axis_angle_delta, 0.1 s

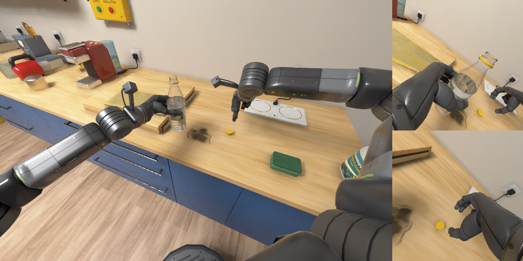R 480 -368 107, 0 0 -100, 82 -57 0, 49, tips 15 15 124, 23 79 125, 6 79 125, -10 40 66, -22 39 60. L 537 -140 160, -5 -93 -36, -100 5 0, 54, tips 15 -7 125, 20 -75 125, 4 -77 126, -13 -76 122, -28 -73 109. Head -22 42. Camera 90 -34 480, 66 -28 -70, -37 -93 1

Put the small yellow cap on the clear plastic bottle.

right position: -0.4 0.4 -2.6; rotation: -0.27 0.27 -0.92 0.2; gripper: 4.9; thumb: 0.0 0.0 0.0; index: 0.0 0.0 0.0; middle: 0.0 -0.1 0.0; ring: 0.0 0.0 0.0; little: 0.0 0.0 0.0
left position: -0.4 -2.0 -2.2; rotation: 0.33 -0.08 -0.94 1.6; gripper: 3.9; thumb: 0.2 -3.2 -0.5; index: 0.0 1.6 -0.3; middle: 0.0 1.1 -0.2; ring: 0.0 0.6 -0.1; little: 0.0 0.0 0.0
